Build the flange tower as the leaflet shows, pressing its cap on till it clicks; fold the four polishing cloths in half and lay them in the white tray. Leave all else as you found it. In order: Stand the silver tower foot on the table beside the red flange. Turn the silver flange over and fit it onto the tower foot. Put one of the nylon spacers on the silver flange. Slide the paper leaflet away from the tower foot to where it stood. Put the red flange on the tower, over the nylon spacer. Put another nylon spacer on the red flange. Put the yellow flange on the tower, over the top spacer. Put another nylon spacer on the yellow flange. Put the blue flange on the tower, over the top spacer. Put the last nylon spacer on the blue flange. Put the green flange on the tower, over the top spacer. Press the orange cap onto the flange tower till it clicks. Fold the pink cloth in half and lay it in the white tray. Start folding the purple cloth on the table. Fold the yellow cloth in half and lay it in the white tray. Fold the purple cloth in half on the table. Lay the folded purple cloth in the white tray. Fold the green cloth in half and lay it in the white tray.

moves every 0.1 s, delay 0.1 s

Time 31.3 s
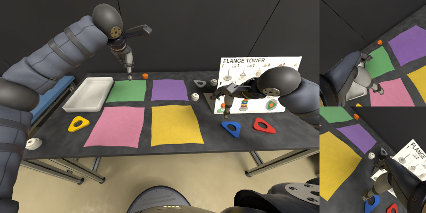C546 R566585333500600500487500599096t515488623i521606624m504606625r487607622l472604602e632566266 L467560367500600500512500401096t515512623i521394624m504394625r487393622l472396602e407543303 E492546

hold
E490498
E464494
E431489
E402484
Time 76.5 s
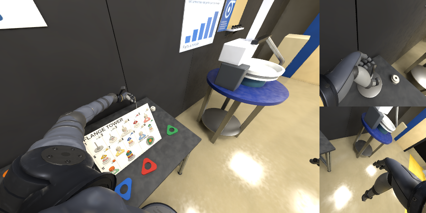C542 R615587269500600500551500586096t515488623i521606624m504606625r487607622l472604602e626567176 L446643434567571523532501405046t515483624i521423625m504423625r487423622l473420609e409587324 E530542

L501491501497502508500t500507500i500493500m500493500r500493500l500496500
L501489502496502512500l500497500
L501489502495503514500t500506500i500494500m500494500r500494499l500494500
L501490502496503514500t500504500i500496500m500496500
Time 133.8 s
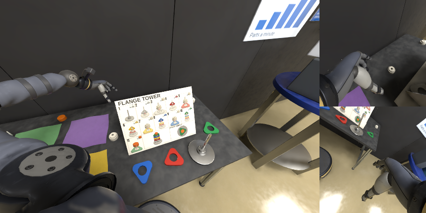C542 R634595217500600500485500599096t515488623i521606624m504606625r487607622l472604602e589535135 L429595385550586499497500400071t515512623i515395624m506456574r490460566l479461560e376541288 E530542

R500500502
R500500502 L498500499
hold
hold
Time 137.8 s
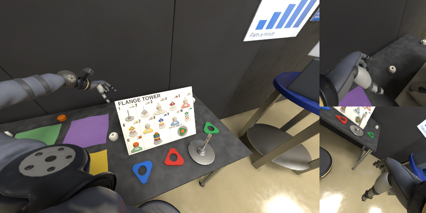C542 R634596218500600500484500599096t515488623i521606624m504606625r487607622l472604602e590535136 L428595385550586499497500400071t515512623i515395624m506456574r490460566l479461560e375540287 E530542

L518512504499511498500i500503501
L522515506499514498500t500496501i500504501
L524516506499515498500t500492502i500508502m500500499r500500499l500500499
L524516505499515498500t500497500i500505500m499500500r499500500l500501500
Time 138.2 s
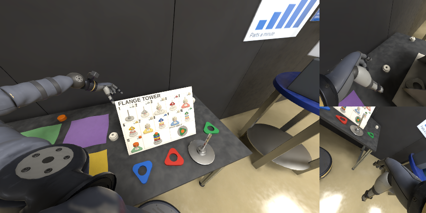C542 R634595218500600500484500599096t515488623i521606624m504606625r487607622l472604602e590535136 L436601386551585489480499402064t515507624i515400625m506456574r490460566l479461560e377545293 E530542

L524516505500515498500t500496500i500503500m499500500r500500501
L524516505500514498500i500502499m500500501r500500501
L524516505499514498500t500497500i500503500m501500500
L524516505499515498500t500497500i500505500
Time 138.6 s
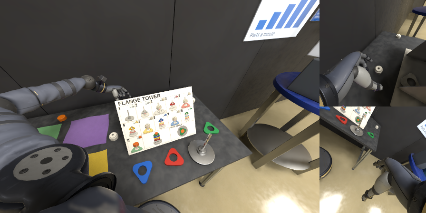C542 R634595218500600500484500599096t515488623i521606624m504606625r487607622l472604602e590535136 L447608388550583477458499409056t515502625i515406625m506456575r490460566l479461560e382552304 E530542

L524516503499515498500t500497500i500505500
L524515501499514498500t500497500i500505500
L523514497499514498500t500497500i500504500
L522514494499515499500t500493500i500505500l500499500
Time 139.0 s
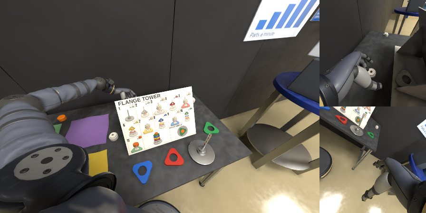C542 R634595218500600500484500599096t515488623i521606624m504606625r487607622l472604602e590535136 L457614388546581464439500421049t515498625i515412625m507456574r490460566l479462560e389558315 E530542

L521514492499515499500t500498500i500504500r500500499
L521514491498515499500t500491500i500511500m500500497r500500497l500499498
L521514491498514499500t500498499i500503500m499500500r500500499l501500500
L522514491499514499500t500494500i500503500r500500501
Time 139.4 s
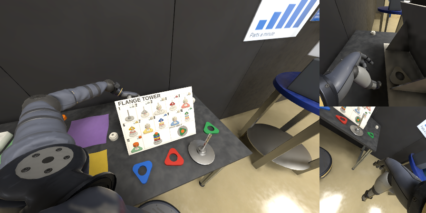C542 R634595218500600500484500599096t515488623i521606624m504606625r487607622l472604602e590535136 L466621384538580453423499437039t515492625i515420625m507456573r490460565l478460559e396564322 E530542

L522514491499515499500t500498500i500504500m500500501r500500501l500500501
L521514491498515499500t501491500i501513499m500500498r500499498l500500498
L521514491498515499500t500497500i500502500m500500501r500500501l500501500e525511516
L521513491498514498500t500496500i500499500m500500501r500500501l500500501e525509515
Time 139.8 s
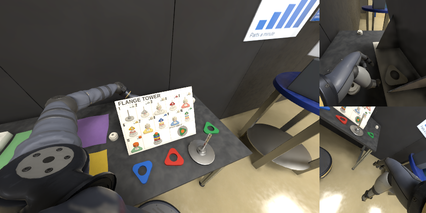C542 R634596218500600500484500599096t515488623i521606624m504606625r487607622l472604602e590535136 L475627380527578444411499455029t515486625i516428625m506456573r490459565l479461559e405569329 E530542

L517509493499511499500t499498500l500500501
L511506495499507500500t500498500
L505503497
L501501499500501500500
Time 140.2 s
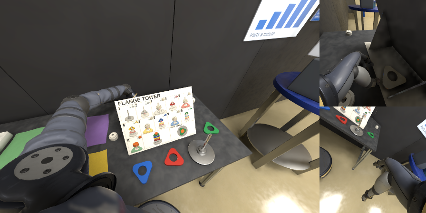C542 R634596218500600500484500599096t515488623i521606624m504606625r487607622l472604602e590535136 L481630376520576439405500469028t515483625i515424625m506456574r490460566l479461560e414572333 E530542

L499500500
hold
L500501500
L501502497
L504504494
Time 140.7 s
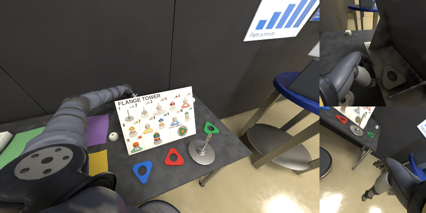C542 R634596218500600500484500599096t515488623i521606624m504606625r487607622l472604602e590535136 L481631376520577439405500469028t515483625i515424625m506456574r490460566l479461559e415573333 E530542

L506506491
L507507489
L507507488
L508508487
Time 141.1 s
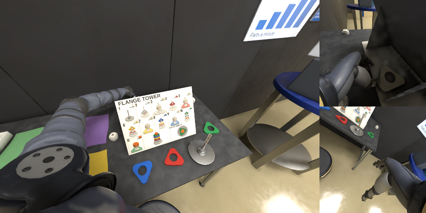C542 R634595218500600500484500599096t515488623i521606624m504606625r487607622l472604602e590535136 L484633372520577439405500469028t515483625i515424625m506456574r490460566l479461559e413573332 E530542

L508508487
L508507487500499499500
L507506487
L507504486
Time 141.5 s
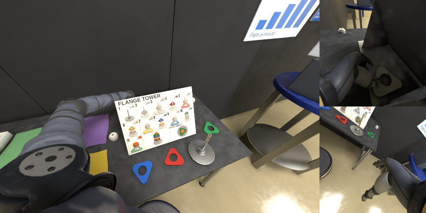C542 R634596218500600500484500599096t515488623i521606624m504606625r487607622l472604602e590535136 L487637366521576439405500468028t515483625i515424625m506456574r490460566l479461559e411574331 E530542

L507503486
L507502486
L505501489
L503500493
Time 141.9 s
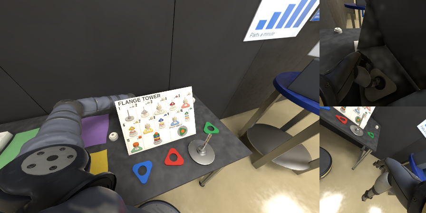C542 R634596218500600500484500599096t515488623i521606624m504606625r487607622l472604602e590535136 L490638360521576439405500468028t515483625i515424625m506456574r490460566l479461559e408575329 E530542

L501500496
hold
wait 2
L501502500
L501504499
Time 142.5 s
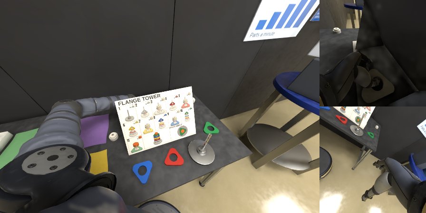C542 R634596218500600500484500599096t515488623i521606624m504606625r487607622l472604602e590535136 L490638359521576439405500468028t515483625i515424625m506456574r490460566l479461559e408574329 E530542

L501505499
L501505500
L500504500
L500503500
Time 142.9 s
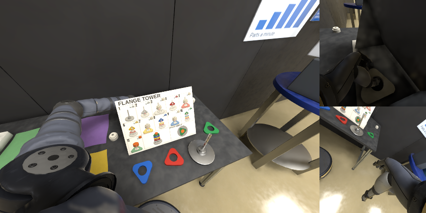C542 R634595218500600500484500599096t515488623i521606624m504606625r487607622l472604602e590535136 L491640359521576439405500468028t515483625i515424625m506456574r490460566l479461559e408575329 E530542

L500503500
L500503500
hold
L500503499
